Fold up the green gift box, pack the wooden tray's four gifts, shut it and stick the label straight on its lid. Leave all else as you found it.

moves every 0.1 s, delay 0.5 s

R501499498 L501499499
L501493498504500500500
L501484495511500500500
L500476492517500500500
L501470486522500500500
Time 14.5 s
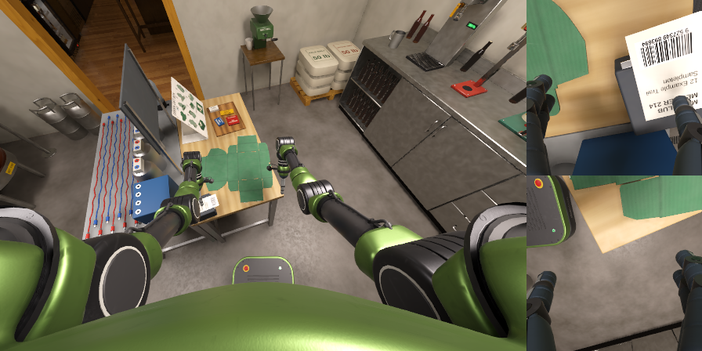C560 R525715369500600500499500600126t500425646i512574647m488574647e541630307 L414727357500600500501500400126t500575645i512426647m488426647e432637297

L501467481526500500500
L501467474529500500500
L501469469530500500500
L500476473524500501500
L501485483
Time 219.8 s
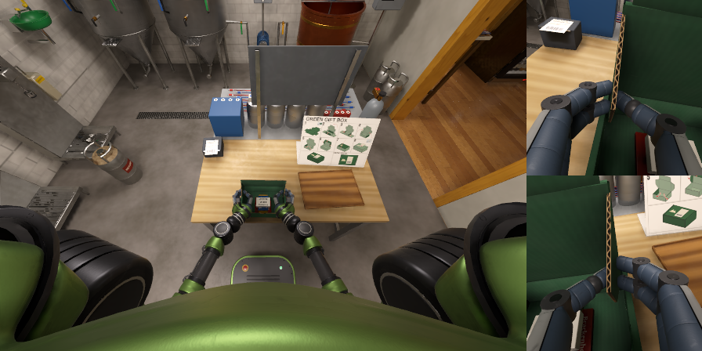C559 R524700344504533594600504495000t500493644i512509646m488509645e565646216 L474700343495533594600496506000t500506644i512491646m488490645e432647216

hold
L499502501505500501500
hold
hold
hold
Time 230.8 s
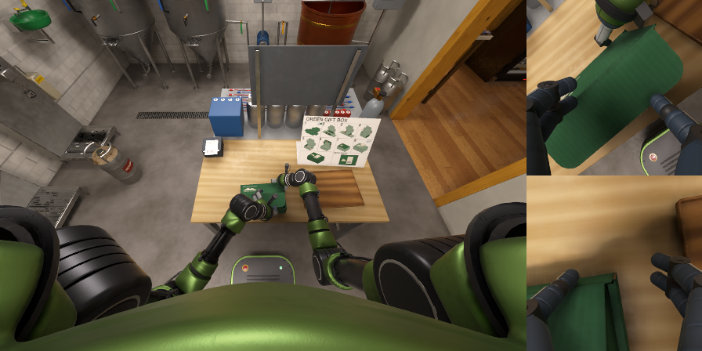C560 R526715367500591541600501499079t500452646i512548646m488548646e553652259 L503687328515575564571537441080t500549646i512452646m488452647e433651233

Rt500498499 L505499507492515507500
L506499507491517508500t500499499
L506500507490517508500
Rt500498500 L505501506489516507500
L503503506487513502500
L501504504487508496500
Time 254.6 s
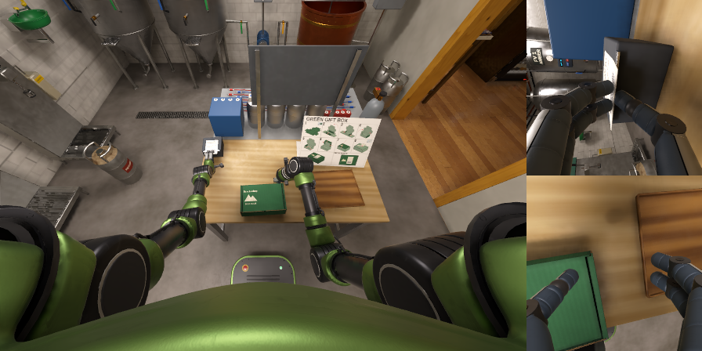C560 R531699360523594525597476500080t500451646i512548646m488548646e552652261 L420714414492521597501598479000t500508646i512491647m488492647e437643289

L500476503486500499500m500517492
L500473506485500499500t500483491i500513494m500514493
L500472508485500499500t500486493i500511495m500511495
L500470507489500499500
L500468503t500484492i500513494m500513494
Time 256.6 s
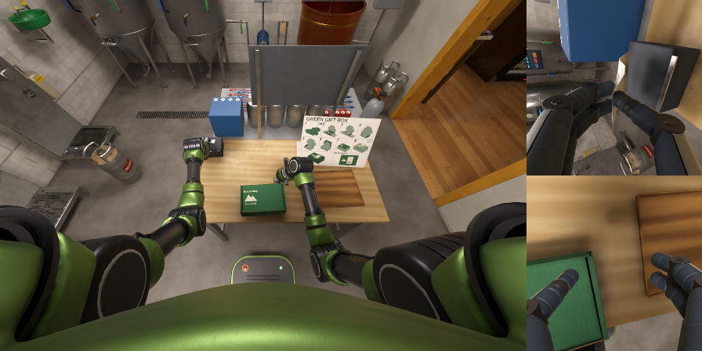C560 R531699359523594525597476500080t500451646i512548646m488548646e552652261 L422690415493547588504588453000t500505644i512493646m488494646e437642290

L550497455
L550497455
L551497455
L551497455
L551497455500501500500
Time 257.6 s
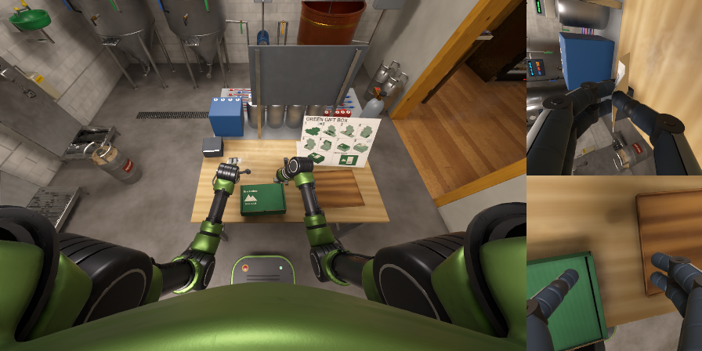C560 R531699360523594525597476500080t500451646i512548646m488548646e551652261 L465688377493547588503588453000t500505644i512493646m488494646e445653253

L550497455
L551497455
L548498456
L535505462500501500500
L519512470
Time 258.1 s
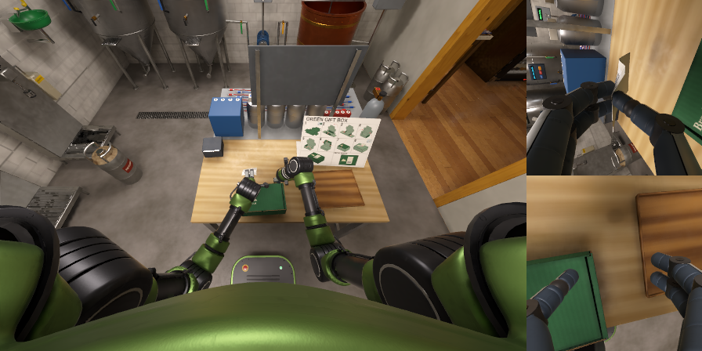C560 R531699360523594525597476500080t500451646i512548646m488548646e551652262 L486687359493547588503588453000t500505644i512493646m488494646e443653246

L507517479
L502516485t500488494i500512494m500511495
L500511491m500510495
hold
L500502498
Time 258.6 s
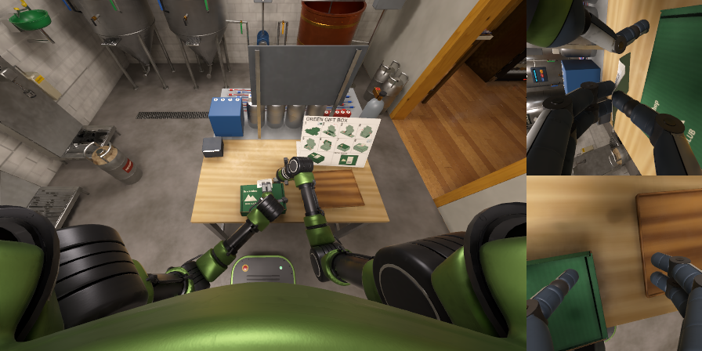C560 R531699360523594525597476500080t500451646i512548646m488548646e551652262 L503688343494547588503588453000t500505644i512493646m488494646e441653245

hold
hold
hold
L500505499
L499510499
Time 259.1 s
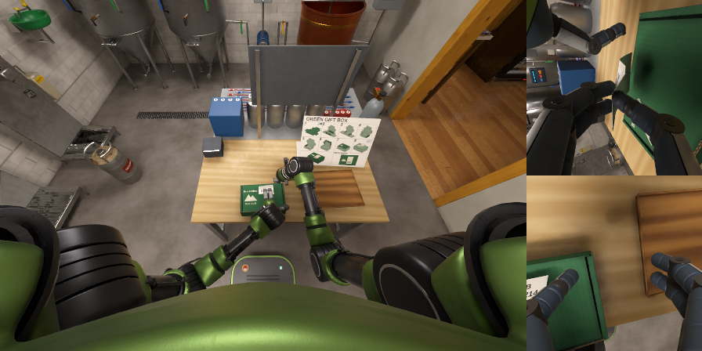C560 R531699360523594525597476500080t500451646i512548646m488548646e551652262 L504692339494547588503588453000t500505645i512493646m488494646e440653244

L500512498
R499500499 L500511496499500500500
R494501499 L500509494498500499500
R487502498 L500509493496500499500
R479504497 L500511491494500499500
R473506495 L500513491492500500500
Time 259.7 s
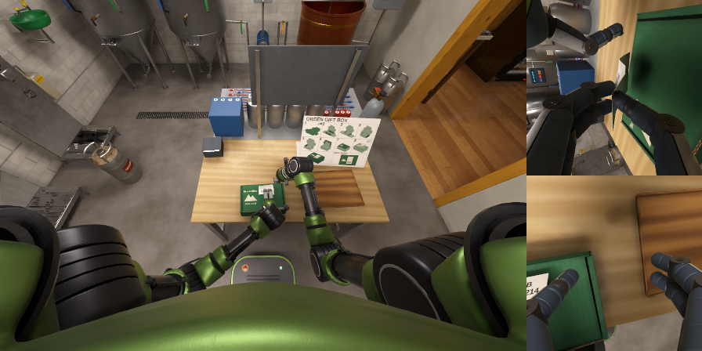C560 R531699360523594525597476500080t500451646i512548646m488548646e551652262 L504694339494547588503588453000t500505645i512493646m488494646e440653244

R469510493 L500514491491500500500
R468513490 L500514493489500499500
R471514488 L500513494489500499500
R476513488 L500511496490500499500
R484512491 L500508497
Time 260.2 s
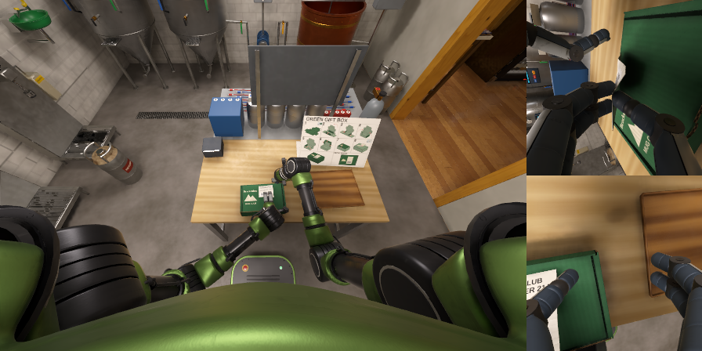C560 R527700360523594525597476500080t500451646i512548646m488548646e550652262 L504699337494551586503586449000t500505645i512493646m488494646e439653244

R492511494
R497509497
R500508498
hold
Rt500499500 Li500512494m500513495
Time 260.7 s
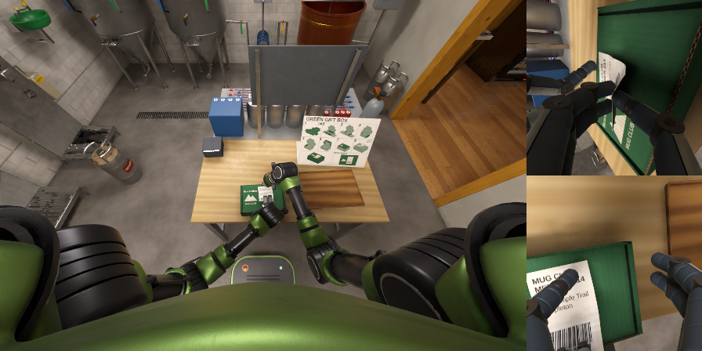C560 R515705356523594525597476500080t500451646i512548646m488548646e549652261 L504705334495563578504578437000t500505645i512493646m488494646e441653245

R501504499t500498500 Lt500485493i500514493m500514494
Lt500483491i500515492m500516492
Li500516492
Rt500497500
Lm500516492
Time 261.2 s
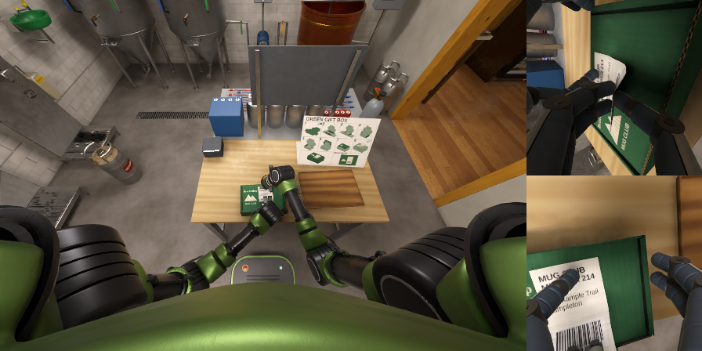C560 R514708355522594525597477500078t500452646i512548646m488548646e549652261 L504706334495564577504577436000t500505645i512493646m488493646e442653246

Rt500496500
hold
L500500499
Rt500496500
Rt500495500
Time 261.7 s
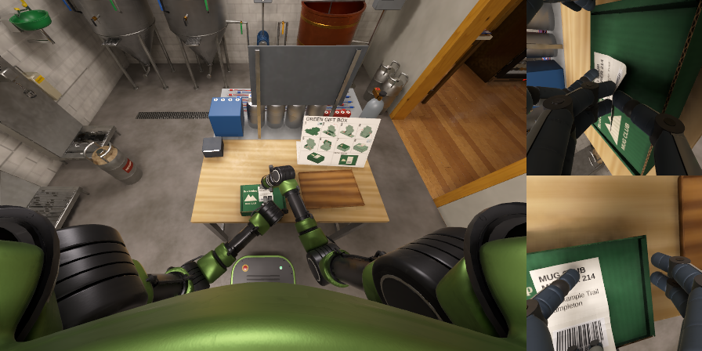C560 R514708356521594525598478500078t500453645i512548646m488548646e549652261 L504706335495564577504577436000t500505645i512494646m488494646e442653246

hold
hold
R501504499t500495500 Lt500491496i500508497m500508497
R501505499 Lt500500499i500501500m500501500
Rt500494500 L500500498t500502500i500499500m500499500
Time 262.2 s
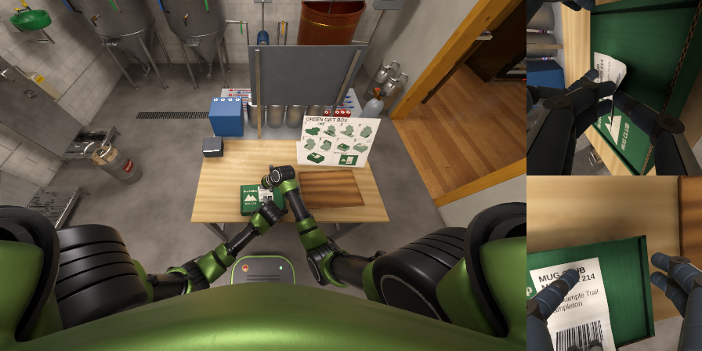C560 R514708356521594525598478500078t500452645i512548646m488548646e549652261 L504706335495564577504577436000t500505645i512494646m488494646e442653246

L500500497t500503500i500497500m500497500
L500500493t500503500i500496500m500496500
L500499489t500509500i500491500m500492500
L501499482t500511500i500493500m500492500
L501498474t500509499
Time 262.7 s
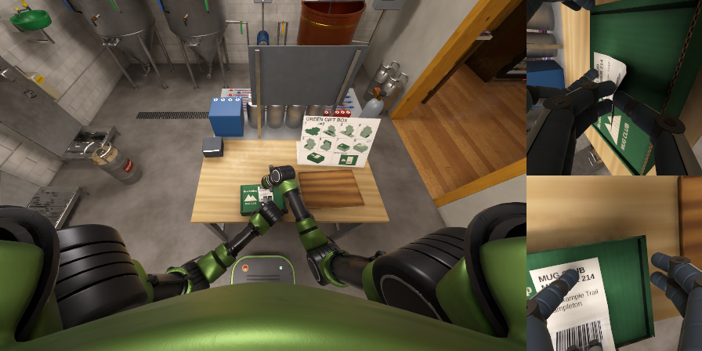C559 R514708356521594525598478500079t500452645i512548646m488548646e549652261 L504706335495564577504577436000t500507645i512493646m488493647e442653246

Rt500495501 L501497468t500506499i500497501
L499496463t500504499
R501504497 L492494462t500501500
R501503494 L483492462t500497500
R502503488501500498500t500498500 L470489462
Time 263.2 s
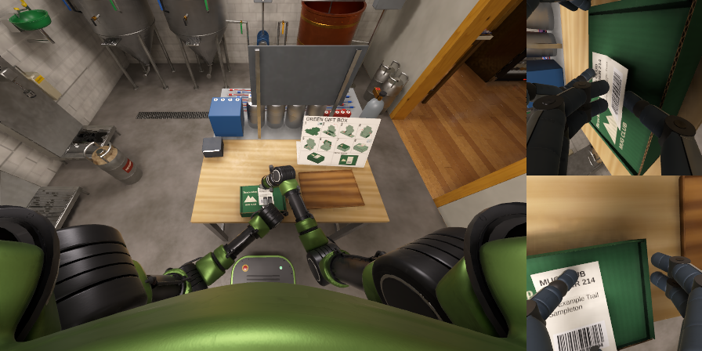C560 R514708355520595525598479501080t500450645i512548646m488548646e549652260 L504706331495564577504577436015t500518646i512485646m488485646e440653244

R502504481502500498500t500499500 L459486463
R502504475503500498500 L449483466
R503504471504500498500t500501500 L443480469
R503504470504499498500 L440480475
R503505470505499498500t500502500 L440483480
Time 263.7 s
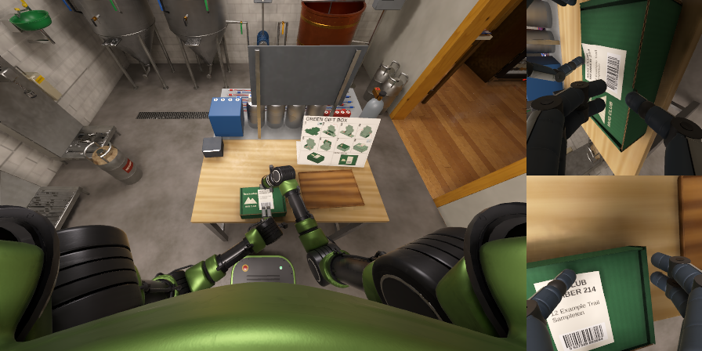C560 R514708355521594526598479500083t500448646i512548646m488548646e549652259 L500704315495564577504577436019t500519645i512483647m488483647e428651238

R503504470505500498500 L448487486
R504504469505500499500 L458490490
R504504470504500499500t500501501 L475494494
R504504472504499499500 L488497497
R503504476
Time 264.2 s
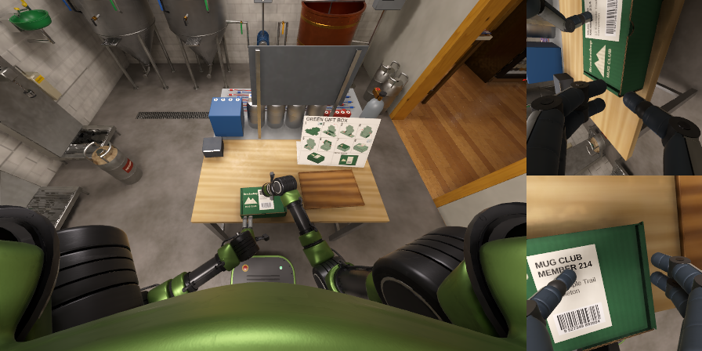C560 R514708346521593531598479499082t500449645i512548646m488548646e553653250 L480697304496564576504577436018t500518645i512483647m488483647e412645227

R503503481
R502497487
R504488493
R511473500 L500500500
R521459505t500500499
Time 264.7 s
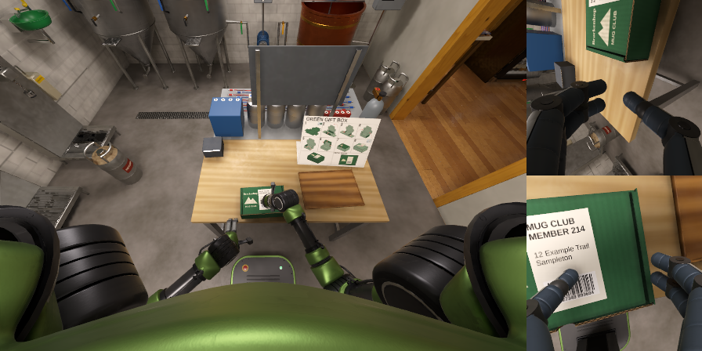C559 R515708334521590538598479497079t500451646i512548646m488548646e560652236 L466694301495564577504577436018t500518645i512483647m488483647e404637213

R536453511
R547454515
R551461518
R547470518
R533481513
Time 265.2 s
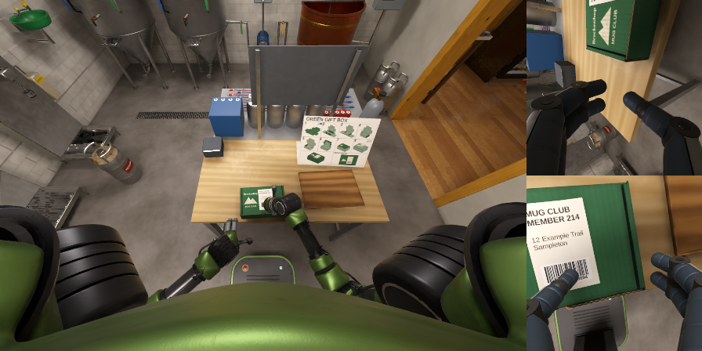C560 R518702332521590538598478498080t500451646i512548646m488548646e562651233 L466694301495564577504577436018t500518645i512483647m488483647e404637212

hold
hold
hold
hold
hold
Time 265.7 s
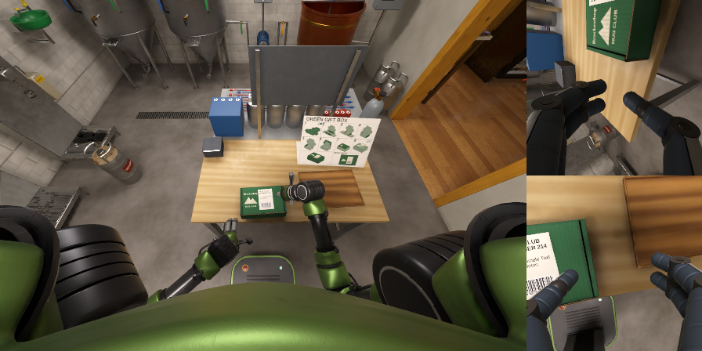C560 R536687338521590538598478498080t500451645i512548646m488548646e557652234 L466694301495564577504577436018t500518645i512483647m488483647e404637212

R489512493
R479523486
R470533480499500500500
R467536479
R466538481
R468539485
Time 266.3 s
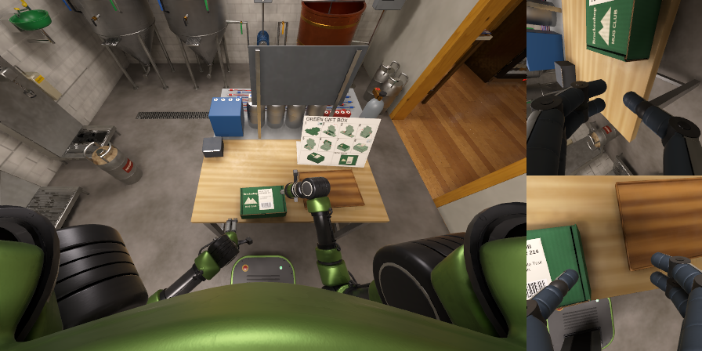C560 R538686339522590538597478497080t500451645i512548646m488548646e556652234 L466694301495564577504577436018t500518645i512483647m488483647e404637212

R476533490501500501500
R486525494
R493517497
R496512498
R492508496
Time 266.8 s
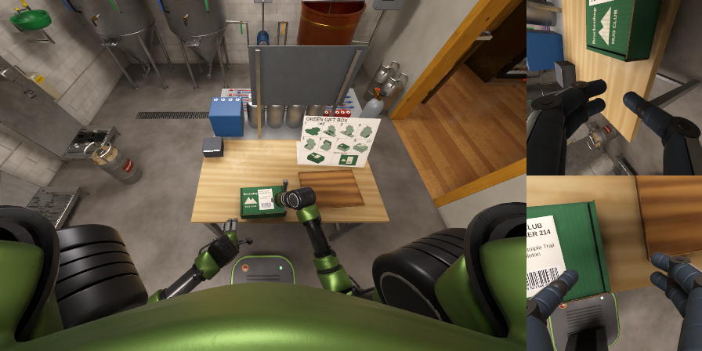C559 R525699332522590537597477497080t500451645i512548646m488548646e561651231 L466694301495564577504577436018t500518645i512483647m488483647e404637213

R486504494
R480503494
R476502497
R475502504499499499500t500496500
R477501511498499499500t500495500
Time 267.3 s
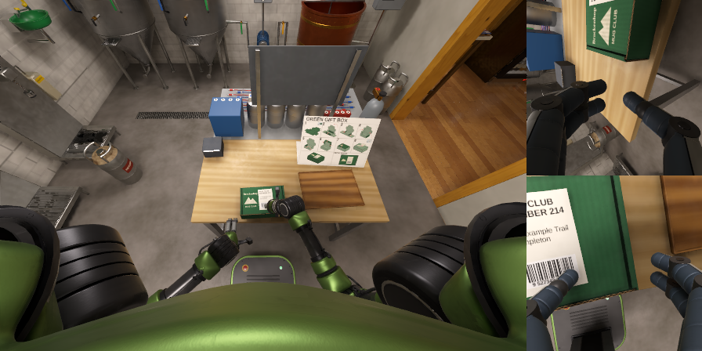C560 R520709330522590538597478497079t500451645i512548646m488548646e563651231 L466694301495564577504577436018t500518645i512483647m488483647e404637212

R484501521496500499500t500494500
R490500529494500499500t500493501
R494500535493500499500t500493501
R496500537493500499500
R498501538493500498500t500496500
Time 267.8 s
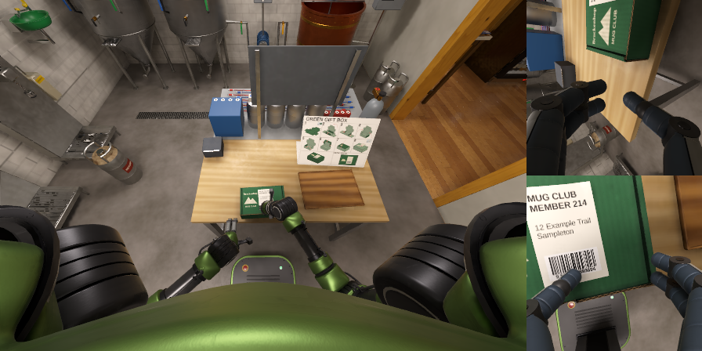C559 R512709329521590538598478497076t500455645i512548646m488548646e563651234 L466694301495564577504577436018t500518645i512483647m488483647e404637213

R500501536494500498500
R506502530495500498500
R513502523
R522502515t500499500
R529502508t500501500
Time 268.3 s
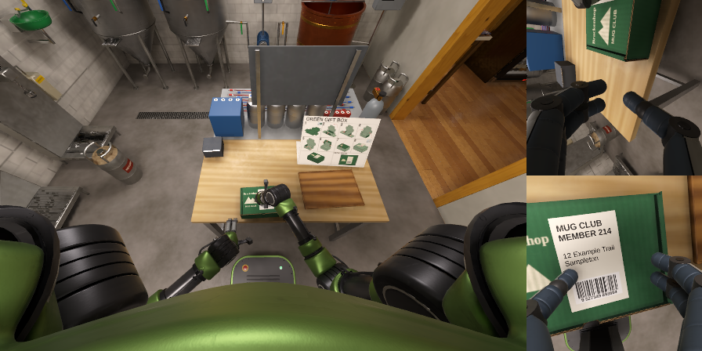C559 R507708341521593530598478500081t500450646i512548646m488548646e553653250 L466694301495564577504577436018t500518645i512483647m488483647e404637213

R530503500t500504501
R527503492501501498500t500505501
R520503482502501498500t500506501
R513504473504501498500t500507501
R509504466506500498500
